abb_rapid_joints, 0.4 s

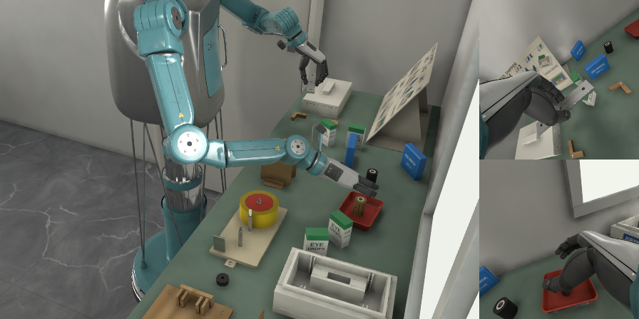R joints 19 32 -33 86 -12 -34 123, 587 -253 112, 63 53 -57, 65 -76 0, 60, tips 16 9 125, 24 84 126, 6 84 126. L joints 41 42 -53 129 25 -92 61, 424 170 208, 0 0 -100, -100 1 0, 21, tips 15 -29 124, 21 -65 126, 4 -66 125. Torso joints 426. Base. Camera 405 -1292 846, -13 82 -56, 99 16 2
T_ROB_R: MoveAbsJ [19.2,31.9,-33.1,86.5,-12.2,-34.0,122.8], vmax, fine, tool0;
T_ROB_R: g_MoveTo 60.0;
T_ROB_R: Set_thumb [15.6,9.3,124.7];
T_ROB_R: Set_index [23.5,84.3,125.8];
T_ROB_R: Set_middle [6.1,84.1,125.6];
T_ROB_L: MoveAbsJ [40.6,42.3,-52.9,128.6,24.6,-92.3,61.3], vmax, fine, tool0;
T_ROB_L: g_MoveTo 21.4;
T_ROB_L: Set_thumb [15.4,-29.1,124.2];
T_ROB_L: Set_index [20.7,-65.2,125.8];
T_ROB_L: Set_middle [4.0,-65.8,125.5];
Set_torso [425.8];
Set_base [0.0,0.0,0.0];

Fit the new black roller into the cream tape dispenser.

T_ROB_R: MoveAbsJ [26.2,26.1,-39.7,85.4,-8.2,-36.9,116.9], vmax, fine, tool0;
T_ROB_R: g_MoveTo 60.1;
T_ROB_R: Set_thumb [15.7,9.1,124.7];
T_ROB_R: Set_index [23.4,84.5,125.8];
T_ROB_R: Set_middle [6.1,84.3,125.6];
T_ROB_L: MoveAbsJ [40.6,42.3,-52.9,128.7,24.6,-92.4,61.3], vmax, fine, tool0;
T_ROB_L: g_MoveTo 6.7;
T_ROB_L: Set_thumb [16.4,-41.1,121.4];
T_ROB_L: Set_index [20.3,-56.9,123.6];
T_ROB_L: Set_middle [4.1,-61.8,124.2];
